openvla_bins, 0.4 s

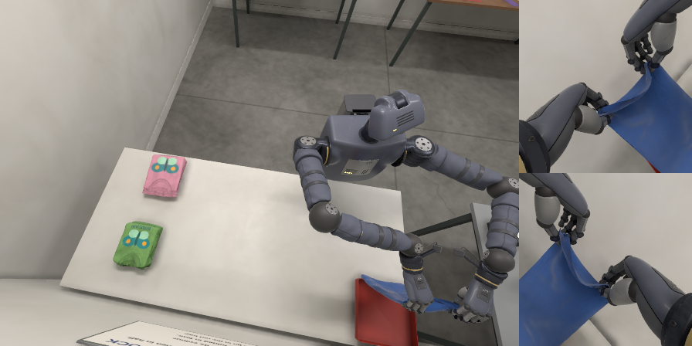R 531 447 829, 2 76 65, 20 63 -75, 0, tips 15 44 123, 21 57 125, 4 57 125, -13 53 122, -27 55 110. L 667 469 820, -17 73 66, 49 -53 70, 0, tips 16 -43 122, 21 -57 125, 4 -58 124, -12 -55 122, -28 -56 109. Base. Camera 1298, 1 -42 -91

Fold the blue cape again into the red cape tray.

123 153 125 120 127 128 0 128 128 128 128 128 128 128 128 128 128 128 128 128 128 128 124 153 125 121 126 128 0 128 128 128 128 128 128 128 128 128 128 128 128 128 128 128 128 128 128
